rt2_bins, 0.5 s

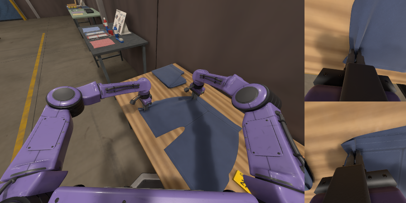R 678 -308 17, 10 -14 -98, -84 -55 -1, 8. L 565 62 15, 1 0 -100, -84 -55 0, 10. Base. Camera 128 2 586, 66 2 -75, 3 -100 0

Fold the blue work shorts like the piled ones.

0 121 125 152 126 126 128 238 118 122 172 128 128 128 240 128 128 128
